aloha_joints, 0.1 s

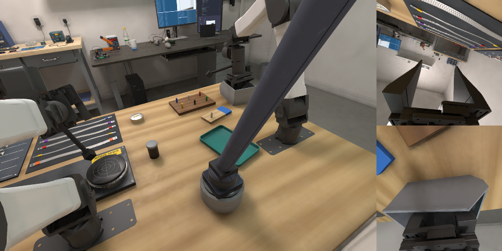R joints -9 21 103 63 96 91, 382 -326 20, -13 -8 -99, 98 -18 -12, 35. L joints -2 -44 160 -5 88 9, 354 296 108, 93 -1 -37, -5 99 -15, 75. Camera -192 159 385, 74 -33 -59, -45 -89 -6
[-0.029, -0.760, 2.798, -0.085, 1.538, 0.152, 1.00, -0.164, 0.358, 1.799, 1.102, 1.669, 1.592, 0.47]

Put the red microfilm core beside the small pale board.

[-0.029, -0.760, 2.798, -0.085, 1.538, 0.152, 1.00, -0.164, 0.359, 1.798, 1.104, 1.669, 1.592, 0.25]
